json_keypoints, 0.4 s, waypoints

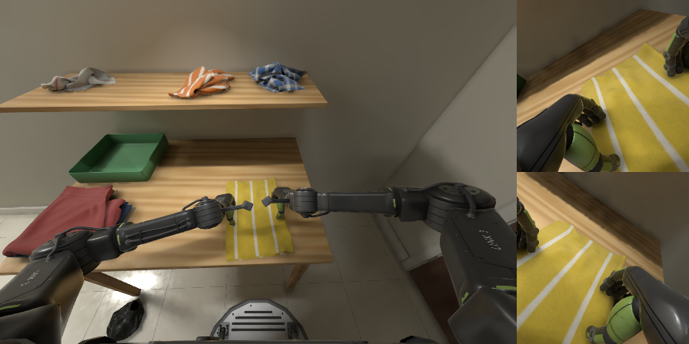R 472 -71 19, -2 16 -99, 99 12 0, 60, tips 15 9 124, 21 85 125, 4 84 125, -13 85 122, -27 87 110. L 447 98 17, 3 -15 -99, -99 -12 -1, 60, tips 15 -9 125, 21 -84 126, 4 -84 125, -13 -85 121, -28 -87 109. Base. Head 0 46. Camera 103 0 604, 70 0 -72, 0 -100 0
{"right": {"points": [474.3, -89.7, 137.6, 432.0, -75.7, 19.2, 511.6, -65.7, 19.1], "thumb": [15.1, 9.3, 124.4], "index": [20.8, 84.8, 125.3], "middle": [3.8, 84.3, 125.5], "ring": [-12.8, 84.6, 122.0], "little": [-27.5, 86.8, 109.6]}, "left": {"points": [443.9, 116.4, 135.2, 407.5, 93.0, 16.4, 487.0, 102.7, 17.1], "thumb": [15.2, -9.0, 124.6], "index": [20.9, -84.4, 125.6], "middle": [4.4, -83.8, 124.6], "ring": [-12.8, -84.9, 121.3], "little": [-27.8, -86.6, 109.0]}, "base": [0.0, 0.0, 0.000], "head": [-0.001, 0.800]}

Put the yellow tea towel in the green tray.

{"right": {"points": [474.2, -89.3, 132.1, 431.6, -75.2, 13.7, 511.6, -65.2, 13.6], "thumb": [15.2, 9.2, 124.4], "index": [20.8, 85.2, 125.3], "ring": [-12.8, 84.8, 122.0], "little": [-27.3, 86.8, 109.6]}, "left": {"points": [444.4, 116.7, 131.2, 406.3, 92.2, 13.0, 486.7, 102.0, 12.8], "thumb": [14.6, -9.2, 124.7], "index": [20.9, -84.6, 125.6], "middle": [4.7, -84.7, 125.1], "ring": [-12.8, -85.1, 121.4], "little": [-27.7, -86.6, 109.0]}, "base": [0.0, 0.1, 0.000]}
